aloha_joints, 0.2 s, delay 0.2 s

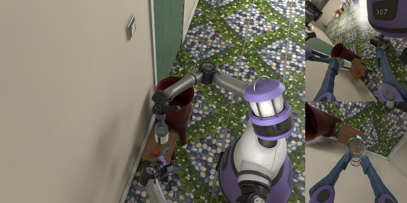R joints 86 23 -77 85 -95 101 -126, 531 -106 785, 1 0 -100, -12 99 0, 27. L joints 116 46 -125 106 -12 56 -114, 403 97 842, -34 -78 -52, -78 54 -31, 100. Torso joints 17. Camera 273 665 2177, 20 -52 -83, -95 -31 -4
[2.031, 0.808, -2.183, 1.849, -0.206, 0.982, -1.993, 1.00, 1.493, 0.403, -1.340, 1.488, -1.666, 1.763, -2.193, 0.27, 0.017]

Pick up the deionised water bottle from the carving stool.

[1.780, 0.937, -2.174, 1.810, -0.068, 0.947, -2.148, 1.00, 1.495, 0.306, -1.357, 1.595, -1.640, 1.762, -2.006, 0.00, 0.019]
